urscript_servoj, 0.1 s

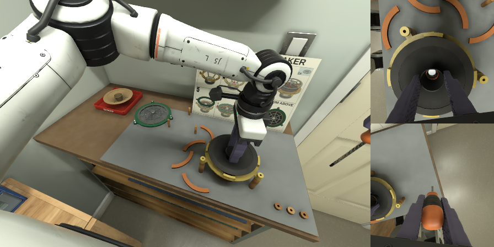R joints 141 51 -117 98 -58 101 71, 416 -286 292, 0 0 -100, -48 -88 0, 29. L joints 111 0 -109 83 -66 75 -8, 430 -58 102, 0 0 -100, 99 11 0, 43. Torso joints 385. Base. Head 15 45. Camera 149 21 477, 68 18 -71, 26 -97 0
servoj([2.4566, 0.8931, -2.0355, 1.7139, -1.0202, 1.7577, 1.2417]) # right
rq_move(197) # right
servoj([1.9312, -0.0055, -1.9106, 1.4424, -1.1543, 1.3015, -0.1344]) # left
rq_move(170) # left
set_torso([0.385])
set_base([0.000, 0.000, 0.0000])
set_head([0.2630, 0.7850])

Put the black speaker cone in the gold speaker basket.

rq_move(217) # right
servoj([1.9161, -0.0082, -1.9217, 1.4451, -1.1667, 1.2861, -0.1297]) # left
rq_move(175) # left
set_base([0.000, 0.000, -0.0002])
